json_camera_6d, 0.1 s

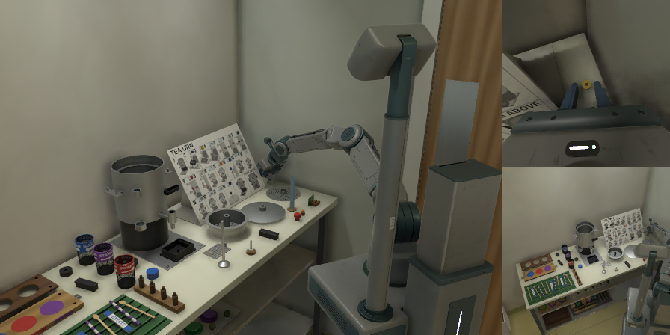R 47 33 2075, -40 53 75, 77 -24 58, 31. Base. Camera 842, -1 -93 -38
{"arm": {"position": [0.047, 0.033, 2.075], "rotation": [-0.492, -0.813, 0.311, 0.774, -0.245, 0.585], "gripper": 0.031}, "base": [0.000, 0.000, 0.000]}

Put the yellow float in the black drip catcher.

{"arm": {"position": [0.042, 0.040, 2.084], "rotation": [-0.491, -0.814, 0.310, 0.774, -0.245, 0.584], "gripper": 0.031}, "base": [0.000, 0.000, 0.000]}
